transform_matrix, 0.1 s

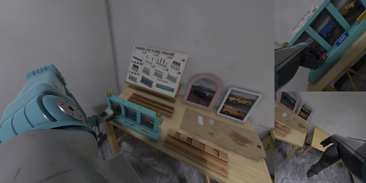R 396 -334 343, 0 0 -100, 100 0 0, 96, tips 15 -12 123, 21 106 124, 4 106 125. L 275 537 38, 41 17 -89, -87 -22 -44, 4, tips 17 -55 118, 22 -74 125, 4 -74 126. Base. Head 51 39. Camera 100 66 665, 49 60 -63, 77 -64 0
right matrix: -0.001 1.000 0.002 0.396 1.000 0.001 -0.001 -0.334 -0.001 0.002 -1.000 0.343; gripper: 0.096; thumb: 0.015 -0.012 0.123; index: 0.021 0.106 0.124; middle: 0.004 0.106 0.125
left matrix: 0.271 -0.870 0.413 0.275 -0.961 -0.219 0.169 0.537 -0.057 -0.443 -0.895 0.038; gripper: 0.004; thumb: 0.017 -0.055 0.118; index: 0.022 -0.074 0.125; middle: 0.004 -0.074 0.126
base: 0.000 0.000 0.000
head: 0.883 0.688

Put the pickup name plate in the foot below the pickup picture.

left matrix: 0.315 -0.858 0.405 0.269 -0.948 -0.258 0.188 0.535 -0.057 -0.443 -0.895 0.058; thumb: 0.018 -0.055 0.117
